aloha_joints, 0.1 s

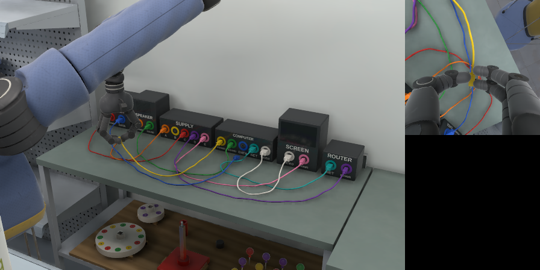R joints 113 12 -115 117 -64 13 38, 593 53 79, -3 -4 -100, -90 43 1, 3, tips 0 -15 159, 15 9 160, -15 12 160. Torso joints 675. Base. Camera -396 -1181 824, 68 60 -42, 65 -76 -2
[1.974, 0.211, -2.007, 2.050, -1.125, 0.228, 0.661, 0.02, 0.000, -0.015, 0.159, 0.015, 0.009, 0.160, -0.015, 0.012, 0.160, 0.675, 0.000, 0.000, 0.000]

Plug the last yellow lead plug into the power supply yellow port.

[1.971, 0.225, -2.021, 1.996, -1.131, 0.254, 0.756, 0.00, 0.000, 0.008, 0.142, 0.015, -0.009, 0.148, -0.015, -0.008, 0.148, 0.675, 0.000, 0.000, 0.000]
